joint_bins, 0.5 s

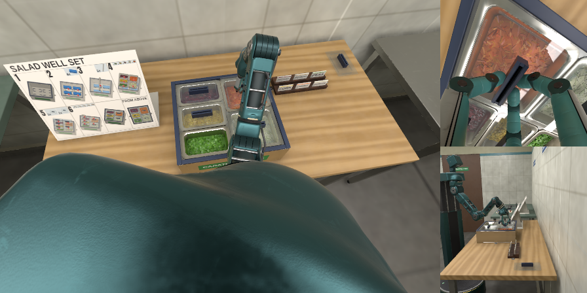R joints -18 36 99 13 -94 165, 560 184 154, 4 1 -100, -78 -62 -4, 14, tips 0 -21 152, 11 6 149, -11 6 149. Torso joints 644. Base. Camera 82 29 716, 35 20 -91, 49 -87 0

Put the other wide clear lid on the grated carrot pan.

128 124 125 128 135 126 0 128 128 128 128 128 128 128 128 128 128 128 128 128
